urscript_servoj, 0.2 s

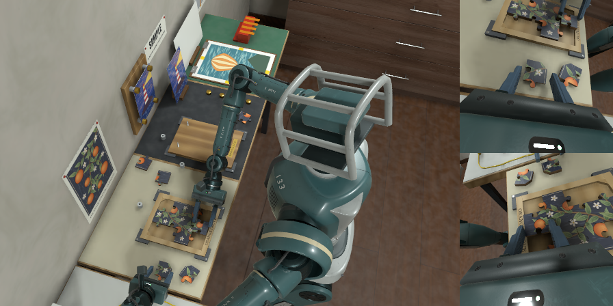R joints 81 28 -130 104 -14 1 -99, 354 29 32, 1 78 -63, 100 -2 0, 48. L joints 79 58 -123 82 -20 47 -116, 427 244 31, -1 -77 -64, -100 1 0, 58. Torso joints 444. Base. Camera 106 626 1391, 14 -55 -83, -96 -28 2
servoj([1.4065, 0.4802, -2.2644, 1.8179, -0.2511, 0.0122, -1.7356]) # right
rq_move(143) # right
servoj([1.3726, 1.0062, -2.1552, 1.4284, -0.3436, 0.8161, -2.0268]) # left
rq_move(120) # left
set_torso([0.444])
set_base([0.000, 0.000, 0.0000])

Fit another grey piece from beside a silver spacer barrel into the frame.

servoj([1.3992, 0.4800, -2.2618, 1.8128, -0.2540, 0.0124, -1.7377]) # right
rq_move(162) # right
servoj([1.3413, 0.9904, -2.1420, 1.4073, -0.3327, 0.8083, -2.0445]) # left
set_base([0.000, 0.000, 0.0001])
